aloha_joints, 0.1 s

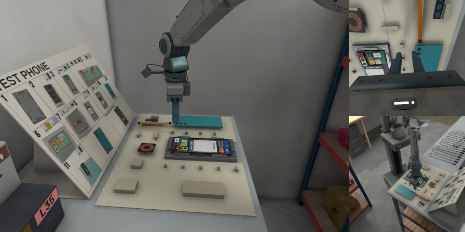R joints 8 63 -24 67 25 55 -56, 667 -230 55, -1 0 -100, 37 -93 0, 24. Torso joints 559. Camera 391 393 390, 37 -82 -44, -91 -41 -1
[0.144, 1.094, -0.413, 1.169, 0.439, 0.968, -0.984, 0.22, 0.559]

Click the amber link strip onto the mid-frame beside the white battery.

[0.197, 1.209, -0.408, 0.932, 0.430, 1.070, -0.953, 0.22, 0.559]
